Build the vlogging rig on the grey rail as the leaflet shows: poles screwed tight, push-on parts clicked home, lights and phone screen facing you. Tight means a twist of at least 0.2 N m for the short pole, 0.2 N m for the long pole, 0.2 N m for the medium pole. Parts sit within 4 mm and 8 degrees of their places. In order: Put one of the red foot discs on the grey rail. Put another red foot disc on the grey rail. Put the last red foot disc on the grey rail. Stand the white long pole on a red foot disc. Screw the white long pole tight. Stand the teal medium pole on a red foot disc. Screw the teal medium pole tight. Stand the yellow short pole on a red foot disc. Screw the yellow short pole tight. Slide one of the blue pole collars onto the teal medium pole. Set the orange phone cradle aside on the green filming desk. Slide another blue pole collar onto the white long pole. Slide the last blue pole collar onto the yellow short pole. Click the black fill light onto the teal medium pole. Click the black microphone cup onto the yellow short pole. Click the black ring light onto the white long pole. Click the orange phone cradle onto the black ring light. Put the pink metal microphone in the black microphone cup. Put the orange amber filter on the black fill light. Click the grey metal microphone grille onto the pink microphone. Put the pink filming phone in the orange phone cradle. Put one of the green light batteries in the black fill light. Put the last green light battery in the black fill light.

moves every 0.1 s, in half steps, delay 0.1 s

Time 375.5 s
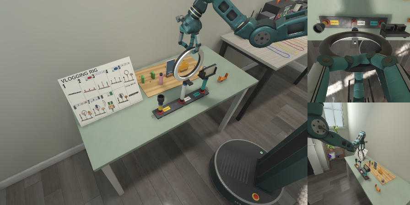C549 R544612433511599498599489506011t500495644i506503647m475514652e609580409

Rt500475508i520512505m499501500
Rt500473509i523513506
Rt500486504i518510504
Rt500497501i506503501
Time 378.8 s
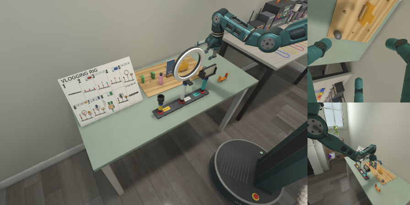C549 R584646486485583554457446572109t500437652i554531653m445532652e631594421

R543540513497430478500
R548544509499430477500
R551546506500428477500
R556548504504428475500
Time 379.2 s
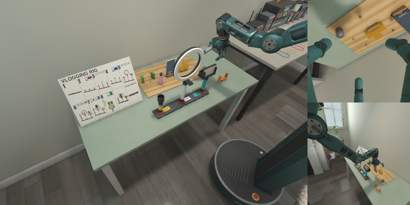C549 R593655489474588540418458538109t500437652i554531653m445532652e636596422

R559548499507430477500
R561550494505430477500
R562550489504430475500
R563548487504430473500
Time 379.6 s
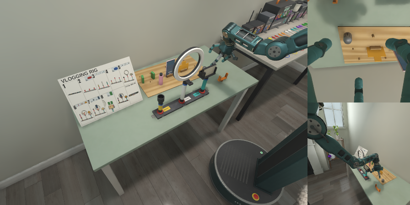C549 R606666489472592528404474487109t500437652i554531653m445532652e644604417

R566544484503430472500
R567542481502432470500
R567542479502434470500
R559544480501442472500
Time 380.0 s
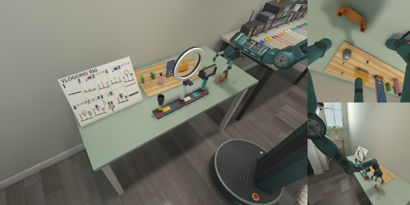C549 R621676485480597516421494439109t500437652i554531653m445532652e653611409

R549546481500452475500
R530542488501472485500
R513536494500488494500
R502522499
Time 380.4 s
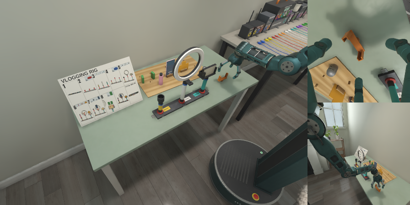C549 R632686481493599512447506415109t500437652i554531653m445532652e658614404

hold
R500500500
hold
hold
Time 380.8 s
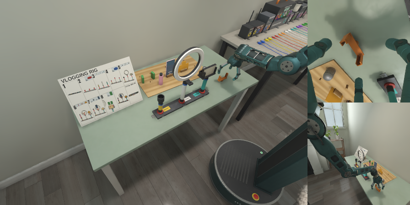C549 R632689481493599511448506415109t500437652i554531653m445532652e658614404

hold
R502516499502500499500
R502534499502502499500
R499540498502502499500
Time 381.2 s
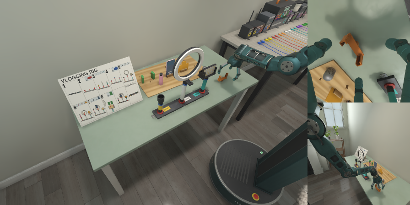C549 R632690481493599512448507415109t500437652i554531653m445532652e658614405

R498538501
R500532500
R500524500
R500512500
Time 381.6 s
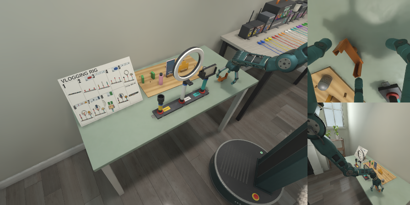C549 R632698481494599513448507415109t500437652i554531653m445532652e656612408

hold
hold
Rt500506500i498499500m503498500
Rt500512500i494496500m508495500
Rt500513500i490494500m511494500
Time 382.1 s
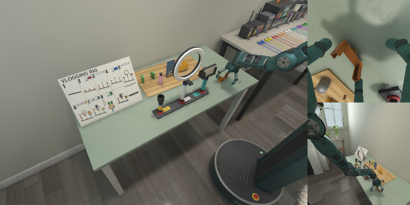C549 R632700481494599513447508415108t500438652i554531653m446531652e655611409

Rt500508500i490494500m511494500
Rt500493500i490494500m501499500
Rt500491500i490494500m499500500
Ri490494500
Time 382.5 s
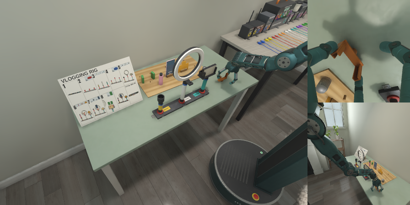C549 R632700481494599513447508415089t500446653i543525653m453527652e655611409

Rt500501500i499499500m502499500
Rt500522498i480489493m525486495
Rt500504500i497499500m502499500
Rt500503500i496498500m504497500
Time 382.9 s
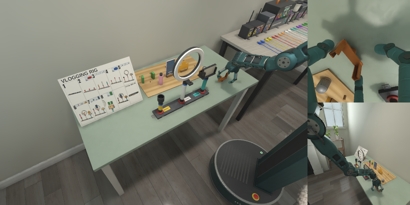C549 R632700481494599513447508415080t500444653i534519652m457525652e655611409

Rt500522497i482490493m527484493
Rt500541489i462478475m547473478
Rt500549483i458476466m554469467
R500498500i475486480m553469468
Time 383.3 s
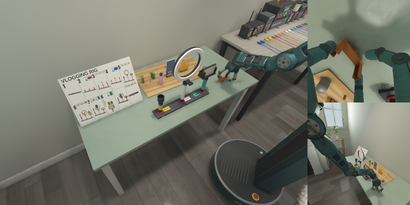C549 R632700481494599513447508415061t500446652i512507644m458524652e655611409

R500486500i497498502
R500476500i510506516
R500470500i509505513
R500472500i501501501
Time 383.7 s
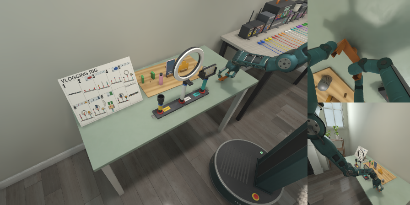C549 R632697481494599513448508415057t500447652i492496632m458524652e656612407

R500484500i494497493
hold
Rt500547484i498499498
R500500500i502501502
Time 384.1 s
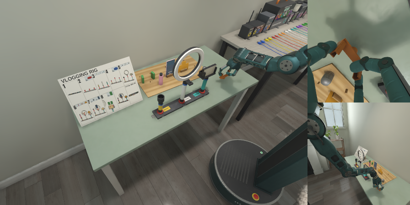C549 R632693481494599513447508415057t500446653i492495632m459524652e657613405

R499496498
R492482484496502501500
R485466467492504503500
R477450451491508503500t500548483i499500499
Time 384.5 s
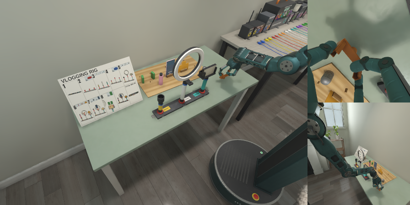C549 R632692480493599512447506416056t500446653i493496633m459524652e657614404

R470436438489508504500
R468428431487508505500
R469426428487506505500
R468424431487506505500
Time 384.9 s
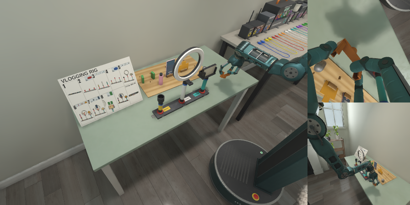C549 R626678467491599505442499419056t500447652i493496633m459524652e659616396

R466426431489504506500
R456428435492502507500i500500501
R448430440494500506500
R437432446496498508500
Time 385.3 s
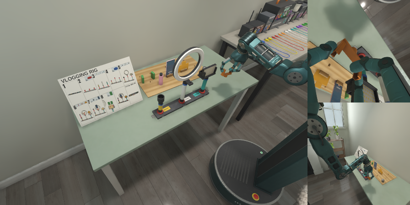C549 R618662452487599498440491421057t500447652i493496633m459524652e659617392

R427438449498496507500
R420446451503492508500
R415452451504490507500
R414460452508490506500
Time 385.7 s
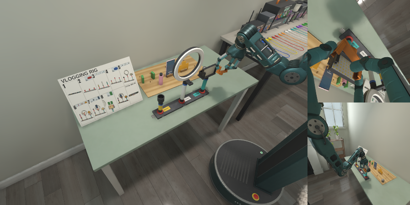C549 R602649440481598498443488419056t500447652i493496634m459524652e652616392

R409468451511488507500
R407476452512488504500
R403480453515490501500
R405484450516492497500
